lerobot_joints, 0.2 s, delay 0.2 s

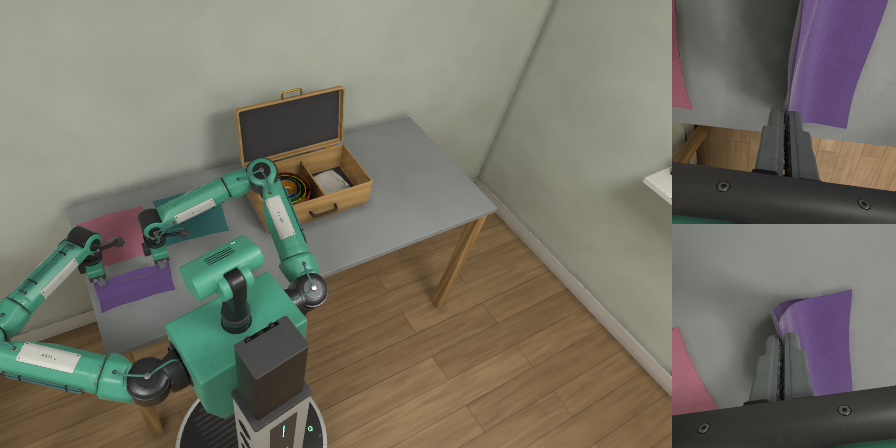R joints 115 13 -107 100 -67 76 3, 506 38 867, 0 0 -100, -98 20 1, 3. L joints 104 49 -96 109 100 -91 -41, 547 226 866, 0 -1 -100, -98 20 0, 3. Torso joints 440. Base. Camera -577 311 2293, 48 -46 -75, -60 -79 11
{"right_j1.pos": 114.8, "right_j2.pos": 12.5, "right_j3.pos": -106.7, "right_j4.pos": 100.4, "right_j5.pos": -67.4, "right_j6.pos": 75.5, "right_j7.pos": 3.0, "right_grip.pos": 2, "left_j1.pos": 103.9, "left_j2.pos": 48.6, "left_j3.pos": -96.0, "left_j4.pos": 109.1, "left_j5.pos": 100.1, "left_j6.pos": -90.9, "left_j7.pos": -41.2, "left_grip.pos": 2, "t1.pos": 440.3, "forward.pos": 0.0, "left.pos": 0.0, "turn_left.pos": 0.0}

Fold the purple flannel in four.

{"right_j1.pos": 112.4, "right_j2.pos": 12.3, "right_j3.pos": -109.0, "right_j4.pos": 97.1, "right_j5.pos": -69.3, "right_j6.pos": 74.1, "right_j7.pos": -0.1, "right_grip.pos": 4, "left_j1.pos": 101.2, "left_j2.pos": 46.1, "left_j3.pos": -96.8, "left_j4.pos": 104.8, "left_j5.pos": 97.6, "left_j6.pos": -88.8, "left_j7.pos": -43.2, "left_grip.pos": 4, "t1.pos": 439.7, "forward.pos": 0.0, "left.pos": 0.0, "turn_left.pos": 0.0}
